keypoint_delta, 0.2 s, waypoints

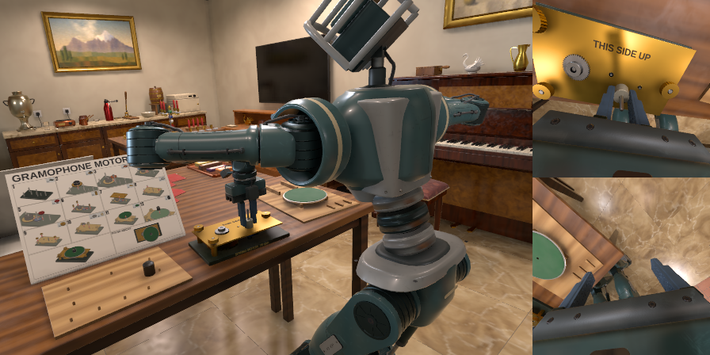R 390 298 1228, 0 100 -1, 100 0 6, 100. L -78 400 928, 0 100 0, 83 0 56, 24. Base. Camera 1272, -2 28 96, 100 6 0

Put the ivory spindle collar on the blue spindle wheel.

R483513508498497510488502472 L500495500512500508488500491 B500500500
